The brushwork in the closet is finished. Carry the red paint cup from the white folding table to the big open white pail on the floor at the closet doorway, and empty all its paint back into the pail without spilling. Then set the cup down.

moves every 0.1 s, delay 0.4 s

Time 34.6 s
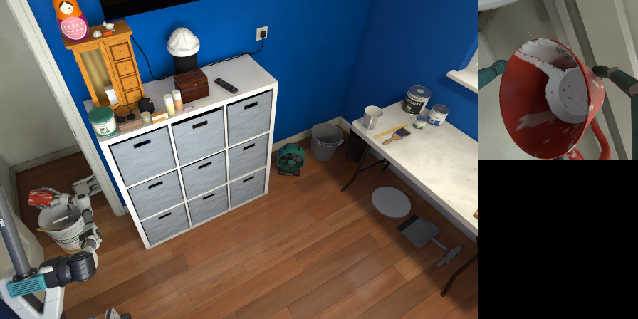C548 R179936567402510516482422440124t500416700i555530705m449529705e292911477

hold
hold
hold
hold
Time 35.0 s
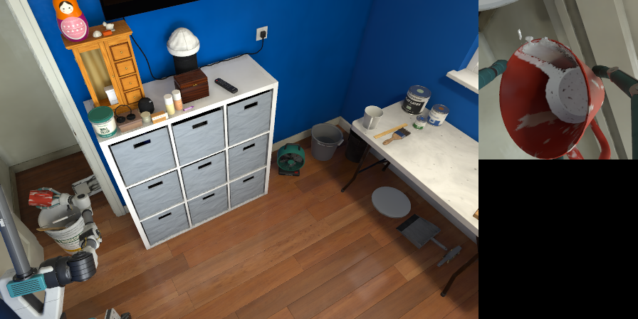C548 R179936567402510516482422440124t500416700i555530705m449529705e292911477

hold
hold
hold
hold
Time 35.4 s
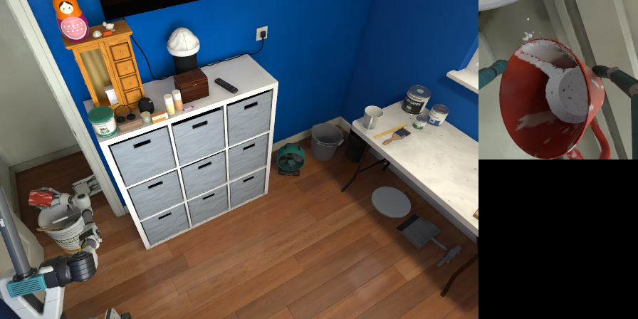C548 R179936567402510516482422440124t500416700i555530705m449529705e292911477

hold
hold
hold
hold
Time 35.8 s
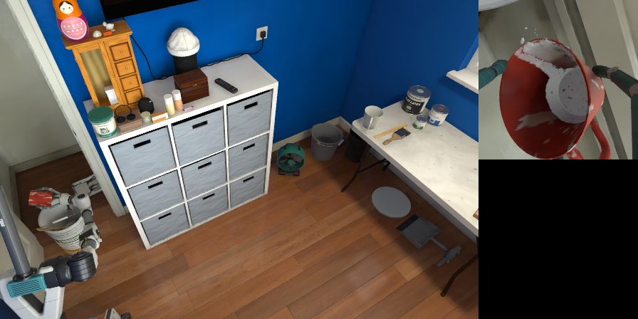C548 R179936567402510516482422440124t500416700i555530705m449529705e292911477

hold
hold
hold
hold
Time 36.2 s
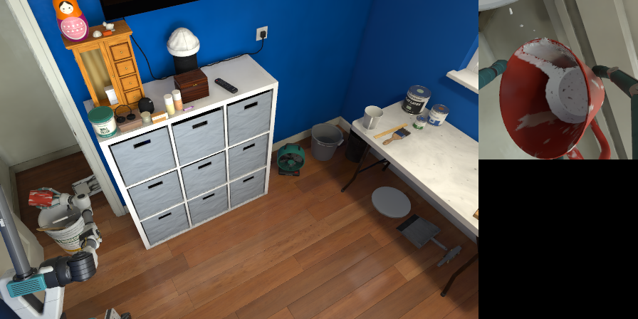C548 R179936567402510516482422440124t500416700i555530705m449529705e292911477

hold
hold
hold
hold
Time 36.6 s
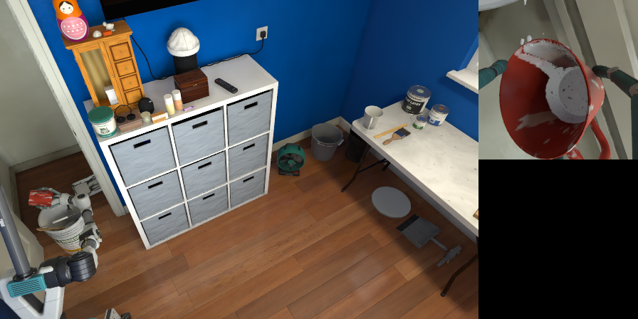C548 R179936567402510516482422440124t500416700i555530705m449529705e292911477

hold
hold
hold
hold
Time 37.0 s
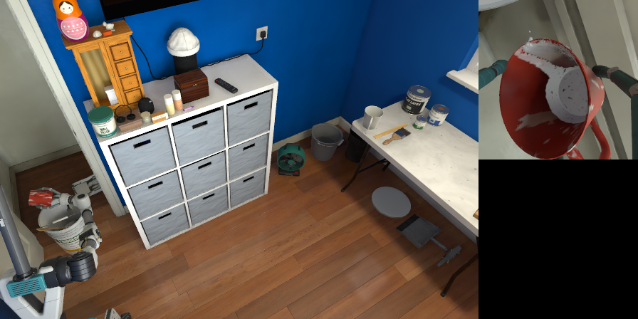C548 R179936567402510516482422440124t500416700i555530705m449529705e292911477

hold
hold
hold
hold
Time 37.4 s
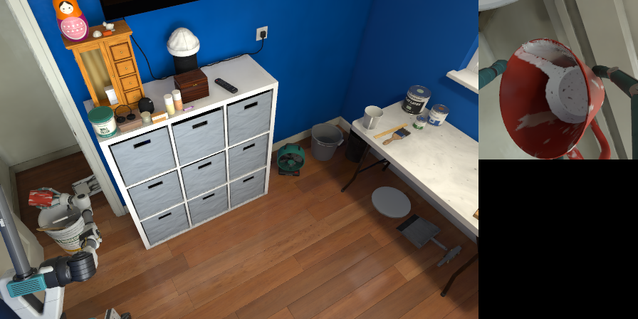C548 R179936567402510516482422440124t500416700i555530705m449529705e292911477

hold
hold
hold
hold
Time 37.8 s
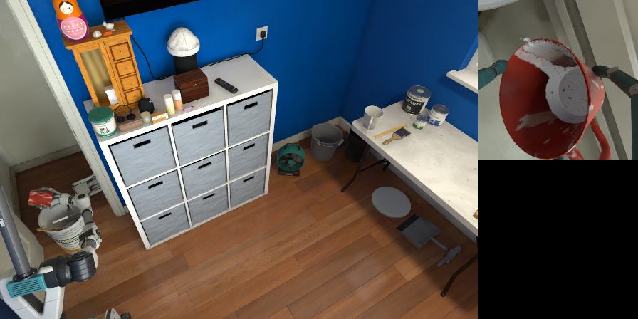C548 R179936567402510516482422440124t500416700i555530705m449529705e292911477

hold
hold
hold
hold
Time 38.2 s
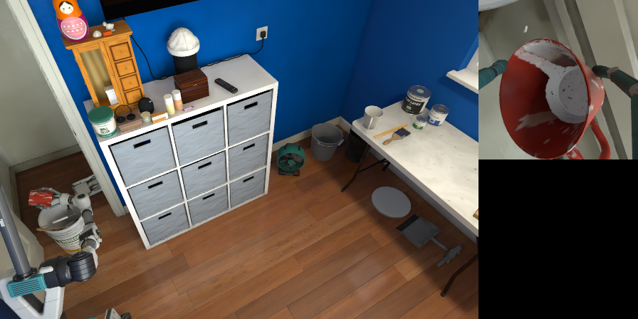C548 R179936567402510516482422440124t500416700i555530705m449529705e292911477

hold
hold
hold
hold
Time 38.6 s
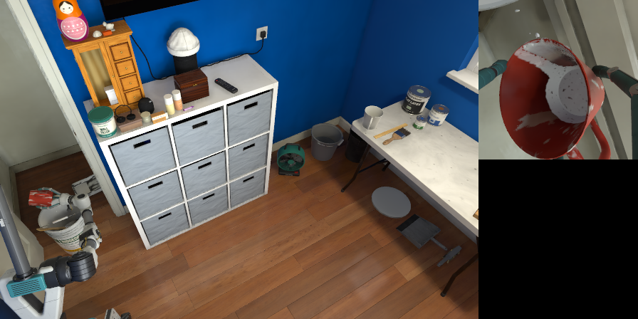C548 R179936567402510516482422440124t500416700i555530705m449529705e292911477

hold
hold
hold
hold
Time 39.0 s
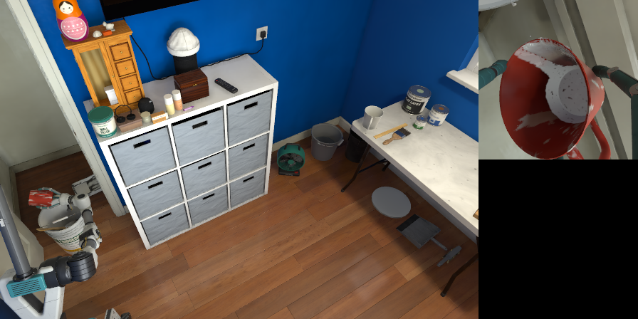C548 R179936567402510516482422440124t500416700i555530705m449529705e292911477

hold
hold
hold
hold
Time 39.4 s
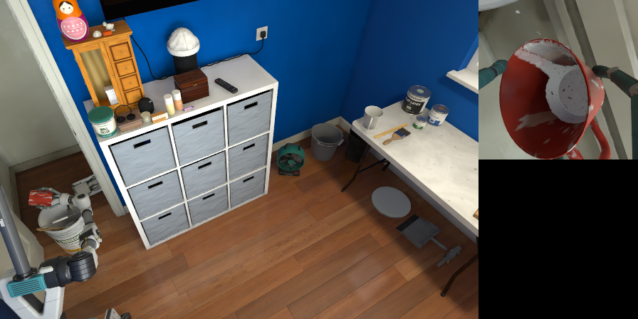C548 R179936567402510516482422440124t500416700i555530705m449529705e292911477

hold
hold
hold
hold
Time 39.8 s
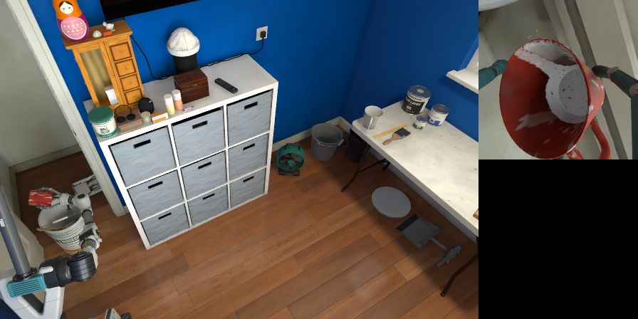C548 R179936567402510516482422440124t500416700i555530705m449529705e292911477

hold
hold
hold
hold
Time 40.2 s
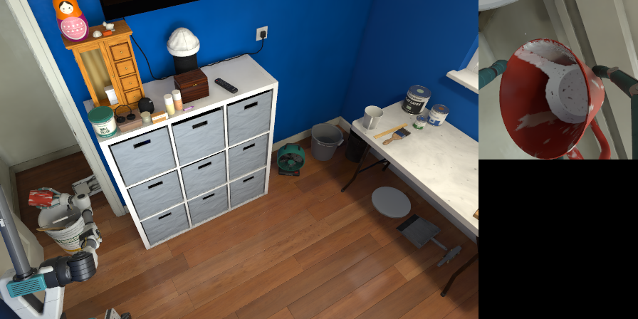C548 R179936567402510516482422440124t500416700i555530705m449529705e292911477

hold
hold
hold
hold
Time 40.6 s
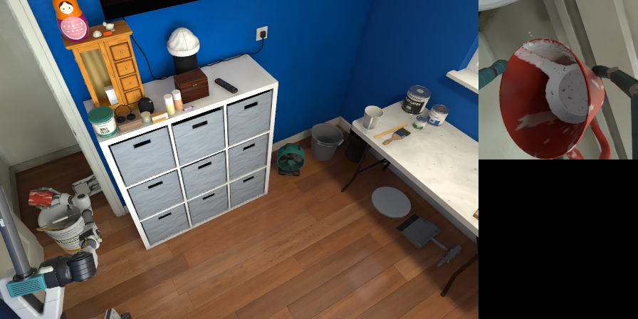C548 R179936567402510516482422440124t500416700i555530705m449529705e292911477

hold
hold
hold
hold
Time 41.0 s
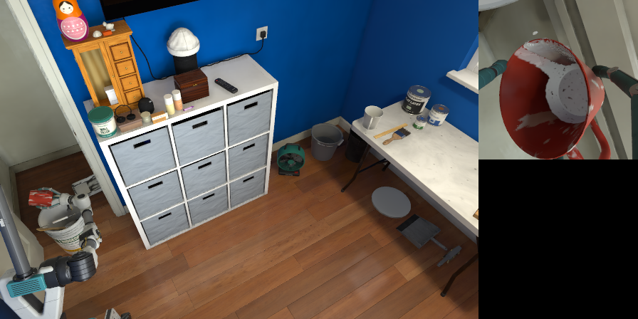C548 R179936567402510516482422440124t500416700i555530705m449529705e292911477

hold
hold
hold
hold
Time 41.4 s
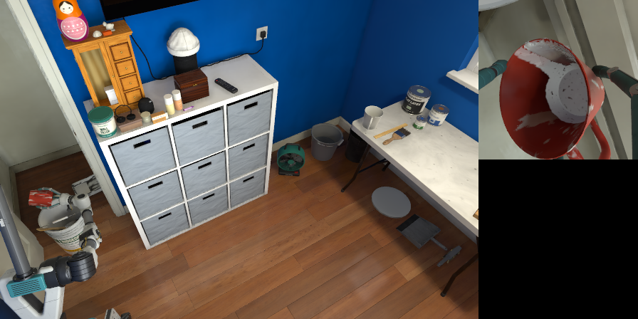C548 R179936567402510516482422440124t500416700i555530705m449529705e292911477

hold
hold
hold
hold
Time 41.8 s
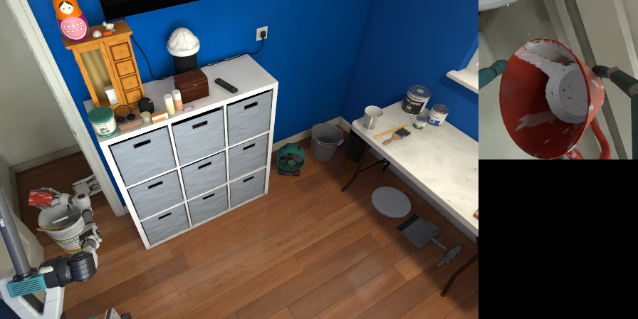C548 R179936567402510516482422440124t500416700i555530705m449529705e292911477

hold
hold
hold
hold
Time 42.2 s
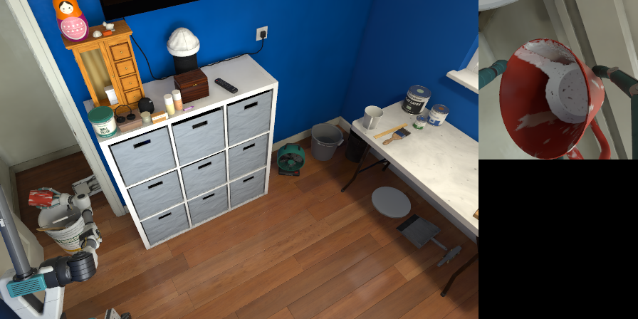C548 R179936567402510516482422440124t500416700i555530705m449529705e292911477

hold
hold
hold
hold
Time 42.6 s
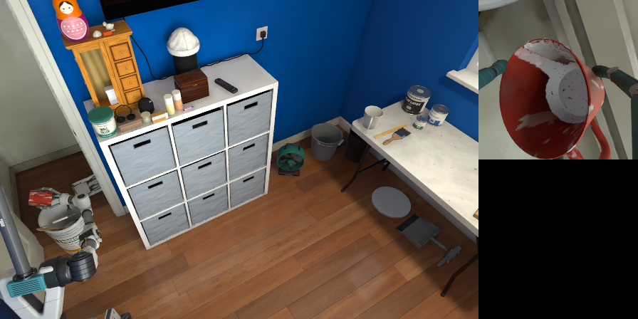C548 R179936567402510516482422440124t500416700i555530705m449529705e292911477

hold
hold
hold
hold
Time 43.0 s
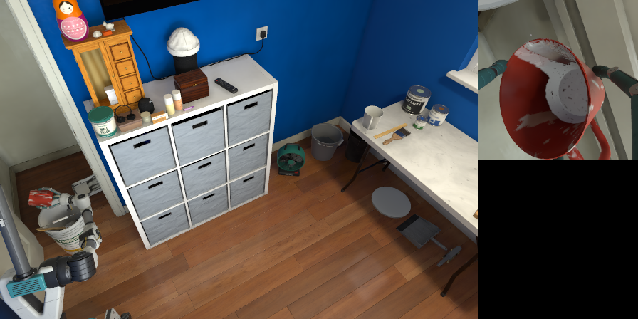C548 R179936567402510516482422440124t500416700i555530705m449529705e292911477

hold
hold
hold
hold
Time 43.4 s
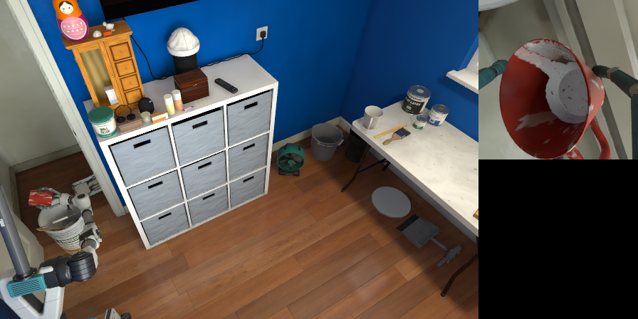C548 R179936567402510516482422440124t500416700i555530705m449529705e292911477

hold
hold
hold
hold
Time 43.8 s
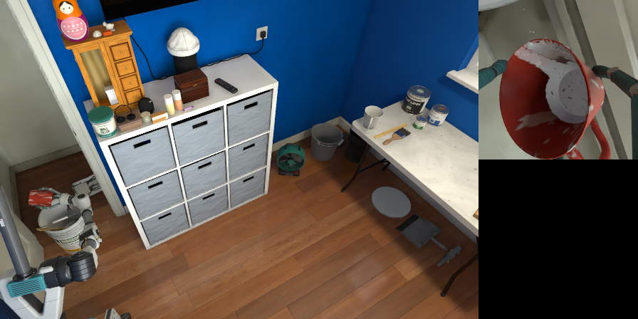C548 R179936567402510516482422440124t500416700i555530705m449529705e292911477

hold
hold
hold
hold
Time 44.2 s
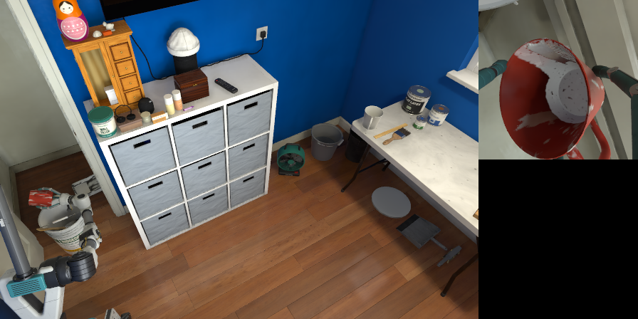C548 R179936567402510516482422440124t500416700i555530705m449529705e292911477

hold
hold
hold
hold
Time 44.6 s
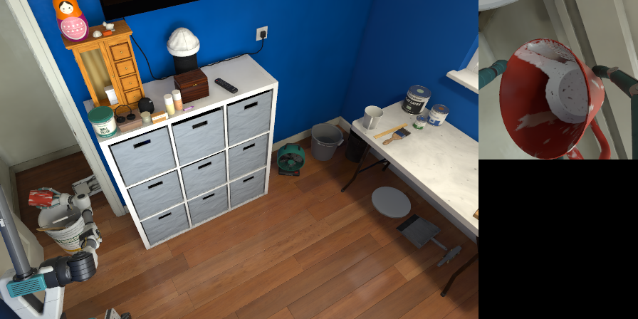C548 R179936567402510516482422440124t500416700i555530705m449529705e292911477

hold
hold
hold
hold
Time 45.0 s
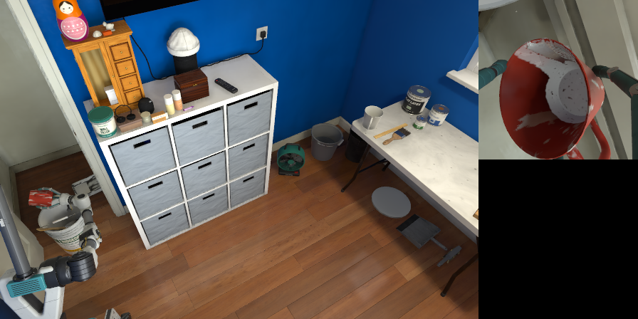C548 R179936567402510516482422440124t500416700i555530705m449529705e292911477

hold
hold
hold
hold
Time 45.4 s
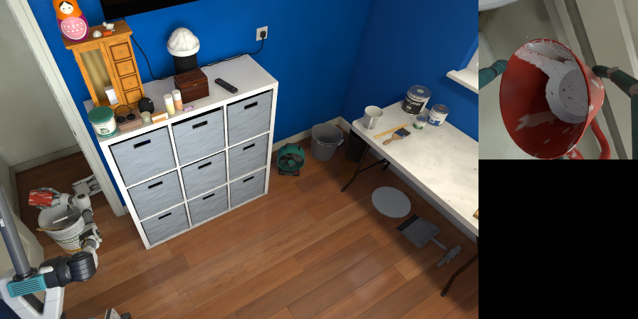C548 R179936567402510516482422440124t500416700i555530705m449529705e292911477

hold
hold
hold
hold
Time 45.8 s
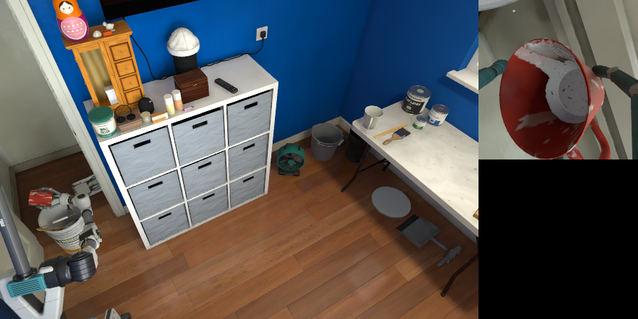C548 R179936567402510516482422440124t500416700i555530705m449529705e292911477

hold
hold
hold
hold
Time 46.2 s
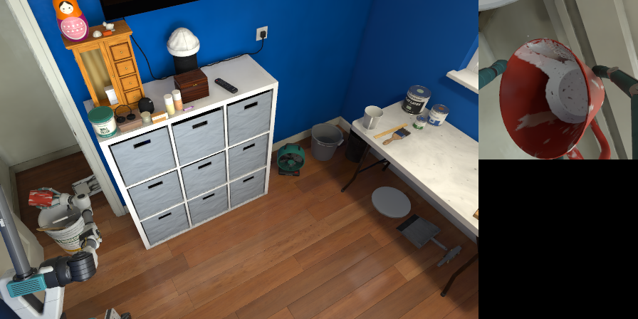C548 R179936567402510516482422440124t500416700i555530705m449529705e292911477

hold
hold
hold
hold
